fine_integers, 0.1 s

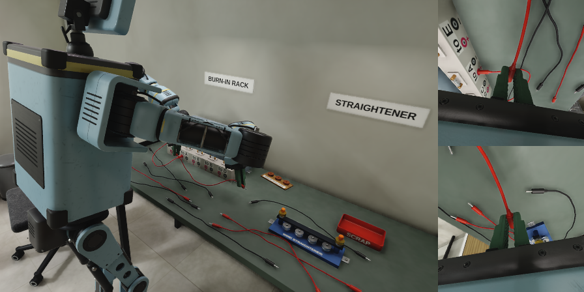R 421 -372 109, -9 -30 -95, 95 -30 0, 10. L 428 31 108, 12 27 -96, -95 32 -3, 10. Base. Camera -321 -797 641, 73 55 -40, 62 -78 7
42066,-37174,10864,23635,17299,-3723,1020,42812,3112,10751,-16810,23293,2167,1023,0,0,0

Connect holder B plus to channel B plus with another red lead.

42571,-34548,13860,22092,19013,-3549,12,43726,3697,13669,-15548,24072,1877,25,-1,-1,-1
